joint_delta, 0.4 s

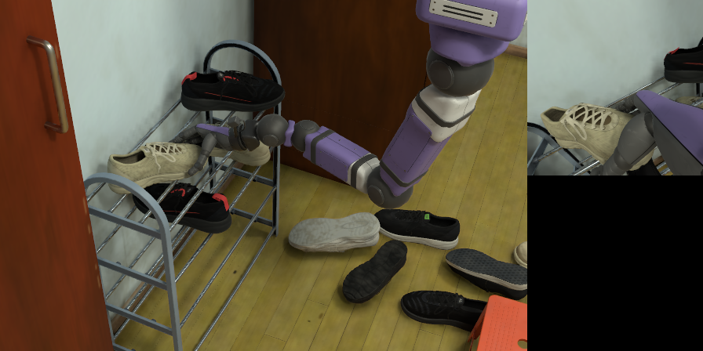R joints 23 10 84 -38 -27 74, 601 -35 597, 50 71 -50, 81 -58 -1, 93, tips 15 -13 120, 21 99 120, 4 101 123, -12 103 120, -28 100 99. Torso joints 17. Base. Camera -167 1203 1819, 30 -68 -66, -91 -42 2

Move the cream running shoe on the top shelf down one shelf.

R500500500500500500496t500507501i500501499m500492500r500493500l500498501
